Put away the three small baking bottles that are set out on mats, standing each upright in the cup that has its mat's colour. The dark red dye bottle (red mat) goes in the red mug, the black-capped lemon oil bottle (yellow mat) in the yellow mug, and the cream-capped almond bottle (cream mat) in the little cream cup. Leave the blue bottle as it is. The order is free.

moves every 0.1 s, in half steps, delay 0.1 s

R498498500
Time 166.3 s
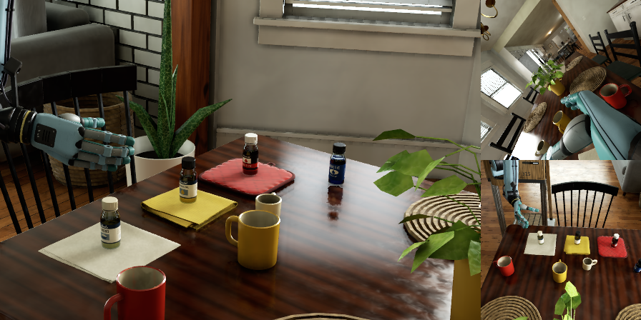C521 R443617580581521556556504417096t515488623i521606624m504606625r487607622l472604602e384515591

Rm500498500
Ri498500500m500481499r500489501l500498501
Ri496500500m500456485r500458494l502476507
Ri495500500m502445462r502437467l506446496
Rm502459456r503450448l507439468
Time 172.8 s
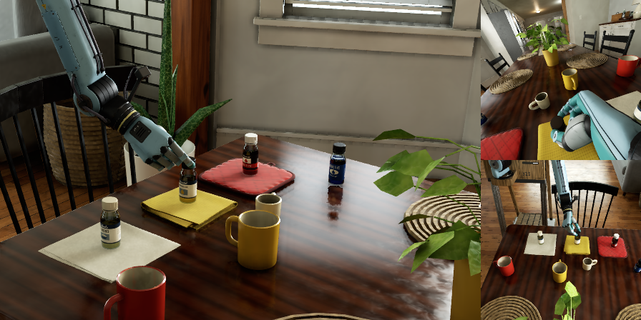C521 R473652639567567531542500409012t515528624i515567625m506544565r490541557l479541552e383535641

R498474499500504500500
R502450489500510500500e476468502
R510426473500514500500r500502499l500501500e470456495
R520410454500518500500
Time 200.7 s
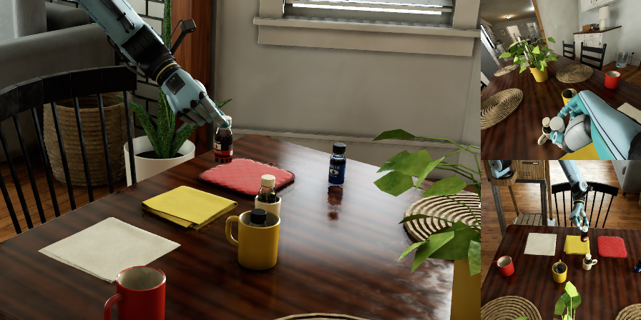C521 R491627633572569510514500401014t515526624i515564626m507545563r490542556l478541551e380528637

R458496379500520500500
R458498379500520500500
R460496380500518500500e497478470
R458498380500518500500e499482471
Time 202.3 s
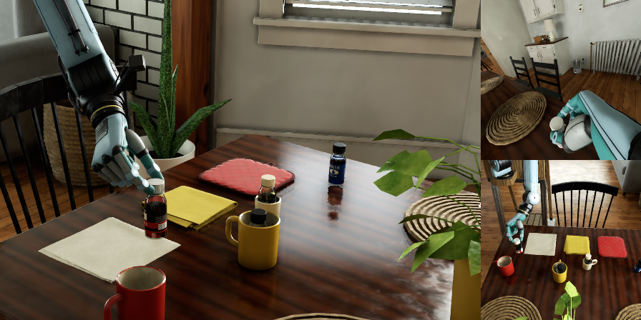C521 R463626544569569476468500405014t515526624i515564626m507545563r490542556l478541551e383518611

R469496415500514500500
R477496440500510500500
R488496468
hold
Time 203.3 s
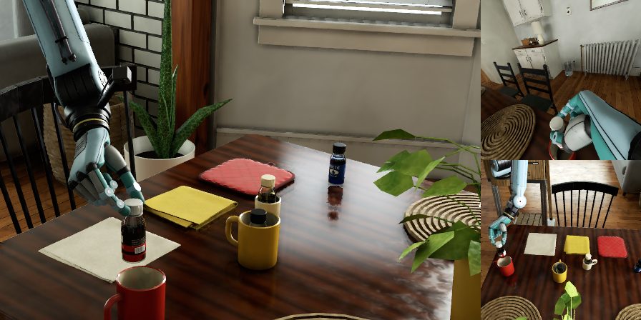C521 R457626526566569470459500409014t515526624i515564626m507545563r490542556l478541551e386519604

hold
R499498502
hold
hold
R507506496
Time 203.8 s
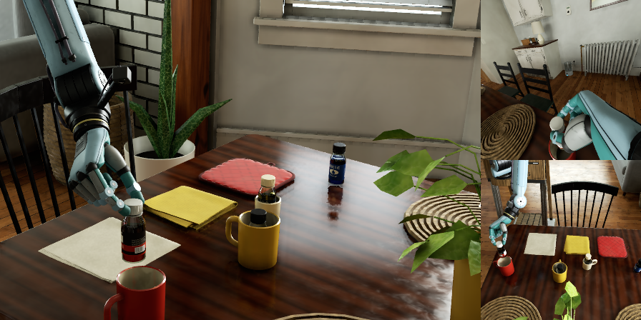C521 R457627526566569470459500409014t515526624i515564626m507545563r490542556l478541551e386519604

R514518490
R516540488
R510560491
R505572497
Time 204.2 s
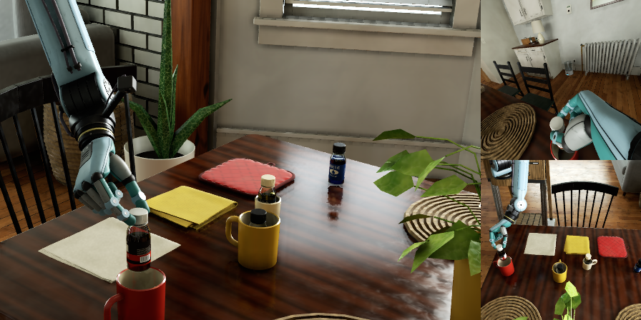C521 R459631525566569470459500409014t515526624i515564626m507545563r490542556l478541551e388522603

R500578500e542564512
R498578500e539564509
R498576500e536562506
R498562500e529552501
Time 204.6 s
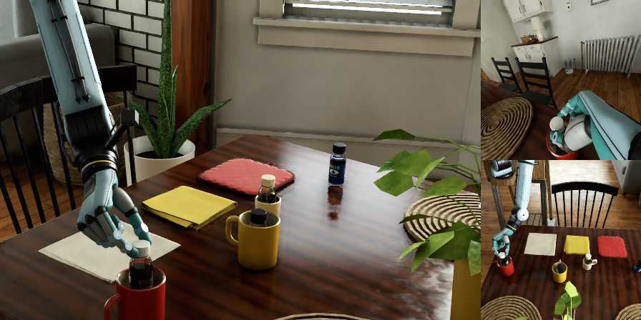C521 R460646525566569470459500409014t515526624i515564626m507545563r490542556l478541551e396533604

R496546501
R496532501
R498526500
hold
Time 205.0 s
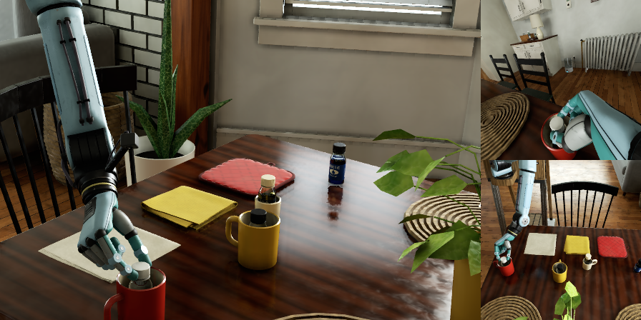C521 R460655525566569470459500409014t515526624i515564626m507545563r490542556l478541551e400541604

R498506500
hold
hold
hold
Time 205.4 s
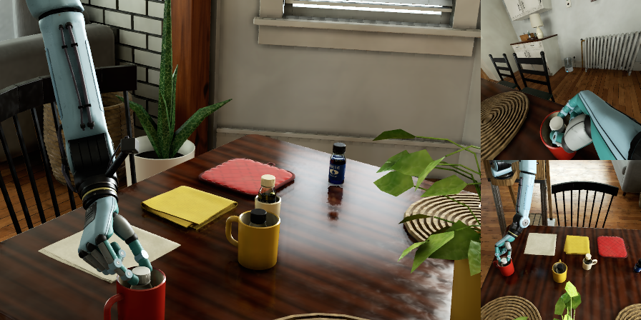C521 R460656525566569470459500409014t515526624i515564626m507545563r490542556l478541551e401543604

Rt501513497i502487496
R498500500t500504499i501495499
R498498500t500499500i500501500
hold
R498496500i500501500
R498492500t500499500
R498480500t500497500i500503500
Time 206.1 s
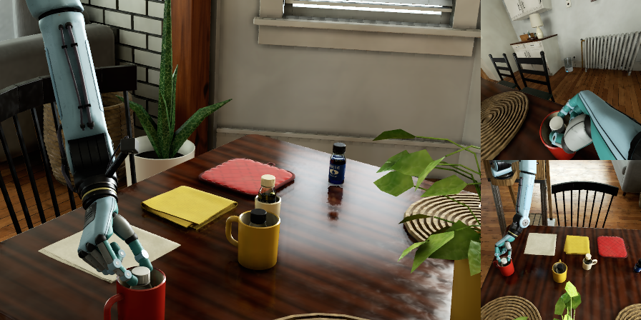C521 R460656525566569470459500409017t515524624i515566626m507545563r490542556l478541551e401543604

R496462501t500498500i500502500m500500501r500500501
R487438505t500496500i500505500m500499502l500499501
R476416512t500494500i500508500m500499505r500497503l500499504
R461406518t500491500i500510500m500500506r500498506l500499503
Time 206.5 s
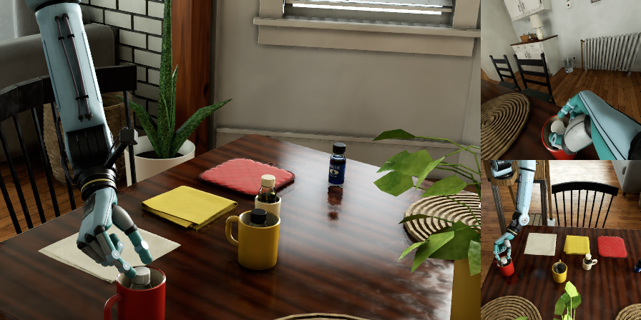C521 R459651525566569470459500409021t515521624i515569626m507545563r490542557l478541552e399538604

R454404522t500491500i500510500m500500506r500500504l501499506
R457422519t500494500m499500506r500500503e445428518
R466442514t500498500m499499505r500500502
R482468509r500499503l500500502
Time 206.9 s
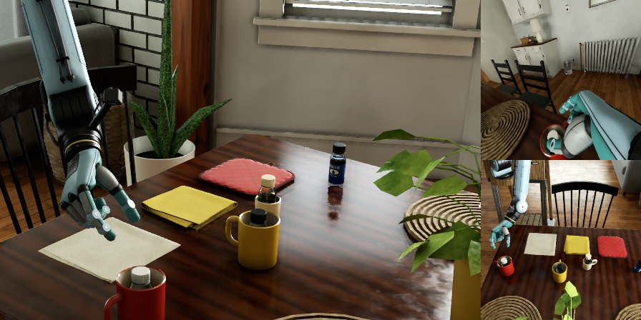C521 R452635528566569470459500409036t515512624i515581626m506544571r490541562l479539558e389523606

Rr500500502
R496496501r500500502
hold
hold
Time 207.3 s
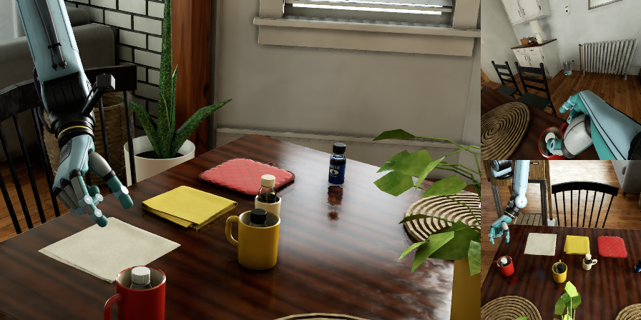C521 R450631529566569470459500409036t515511624i515582626m506544574r490540565l479539560e386520607

hold
hold
hold
hold
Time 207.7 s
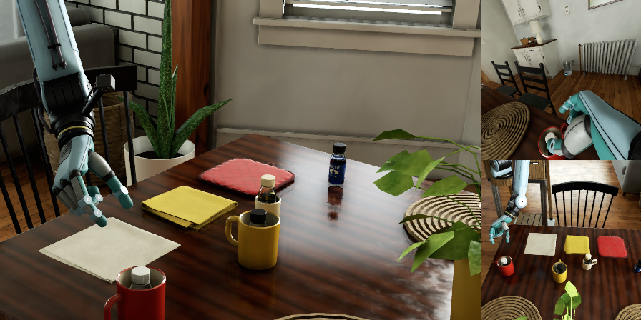C521 R450631529566569470459500409036t515511624i515582626m506544574r490540566l479539560e386520607

hold
hold
hold
hold
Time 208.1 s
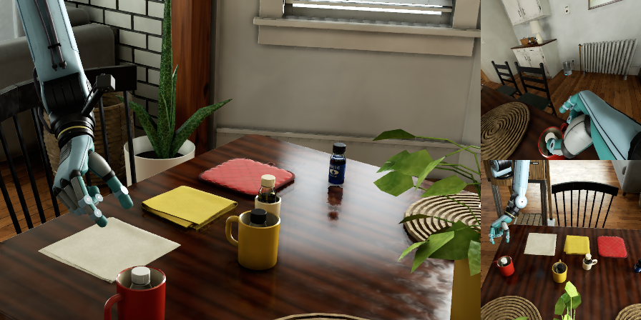C521 R450631529566569470459500409036t515511624i515582626m506544574r490540566l479539560e386520607

done
